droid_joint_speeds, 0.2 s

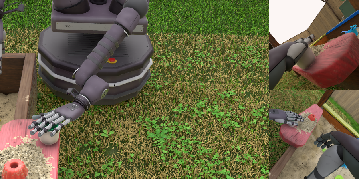R joints 4 20 -12 113 -21 7 -1, 591 -387 469, 0 0 -100, 100 0 0, 114, tips 15 -24 137, 21 109 141, 4 109 141, -13 110 136, -28 111 118. L joints -10 91 18 58 -33 -25 -15, 793 -205 276, 44 -41 -80, -58 55 -60, 33, tips 61 -118 83, 27 -162 107, 4 -171 115, -18 -162 110, -42 -135 97. Torso joints 55. Camera 1827 -152 1204, -81 17 -56, 14 99 10

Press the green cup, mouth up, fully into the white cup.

[0.00, 0.00, 0.00, 0.00, 0.00, 0.00, 0.00, 0.00, 0.000, 0.000, 0.000, 0.000, 0.000, 0.000, 0.000, 0.000, 0.000, 0.000, 0.000, 0.000, 0.000, 0.000, 0.000, -0.02, -0.12, -0.02, 0.11, 0.09, 0.01, -0.03, 0.75, 0.000, 0.000, 0.000, 0.000, 0.005, 0.005, 0.000, 0.000, 0.000, 0.000, 0.000, 0.000, 0.000, 0.000, 0.005, 0.000]
